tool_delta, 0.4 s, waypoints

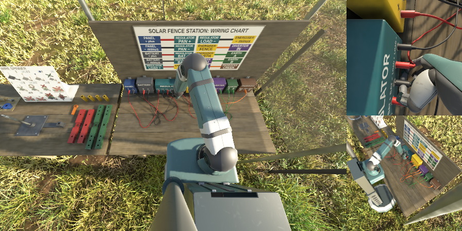R -15 829 633, -59 48 65, 55 83 -12, 1, tips 15 34 107, 23 57 109, 6 44 65. Base. Head 0 64. Camera 896, 0 90 44, 100 0 0

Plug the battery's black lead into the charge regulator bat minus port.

R488499491489475485510t503495500i493509498m500499509 B500500500
